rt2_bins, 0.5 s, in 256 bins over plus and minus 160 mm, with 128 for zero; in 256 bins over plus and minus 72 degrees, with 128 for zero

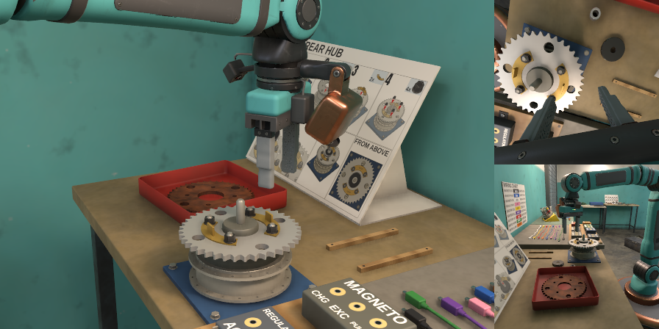R 599 187 153, 0 0 -100, 83 55 0, 63. Base. Camera 180 -513 438, 44 84 -32, 89 -46 0

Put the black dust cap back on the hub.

0 164 178 68 128 128 205 84 128 128 128
